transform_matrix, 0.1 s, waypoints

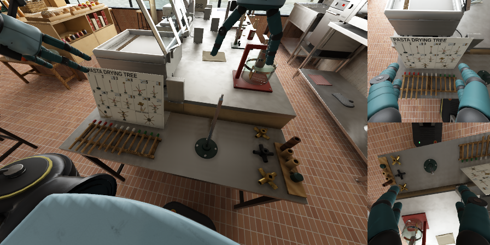R 480 20 1248, 0 0 -100, 0 100 0, 112, tips 19 -64 131, 19 65 131, -19 65 131, -19 -65 131. L 341 503 1200, 60 10 -79, 18 -98 0, 112, tips 19 64 131, 19 -65 131, -19 -65 131, -19 65 131. Base. Camera 123 32 1373, 58 23 -78, 37 -93 0
right matrix: -1.000 0.001 0.001 0.480 0.001 1.000 -0.002 0.020 -0.001 -0.002 -1.000 1.248; gripper: 0.112; thumb: 0.019 -0.064 0.131; index: 0.019 0.065 0.131; middle: -0.019 0.065 0.131; ring: -0.019 -0.065 0.131
left matrix: 0.779 0.175 0.602 0.341 0.142 -0.985 0.103 0.503 0.611 0.005 -0.792 1.200; gripper: 0.112; thumb: 0.019 0.064 0.131; index: 0.019 -0.065 0.131; middle: -0.019 -0.065 0.131; ring: -0.019 0.065 0.131
base: 0.000 0.000 0.000

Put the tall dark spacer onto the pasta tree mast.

right matrix: -0.997 0.038 0.074 0.493 0.038 0.999 -0.007 -0.027 -0.074 -0.004 -0.997 1.239; gripper: 0.085; thumb: 0.019 -0.048 0.131; index: 0.019 0.049 0.131; middle: -0.019 0.049 0.131; ring: -0.019 -0.049 0.131
left matrix: 0.830 0.176 0.529 0.340 0.151 -0.984 0.090 0.489 0.537 0.005 -0.844 1.154; gripper: 0.085; thumb: 0.019 0.049 0.131; index: 0.019 -0.049 0.131; middle: -0.019 -0.049 0.131; ring: -0.019 0.049 0.131
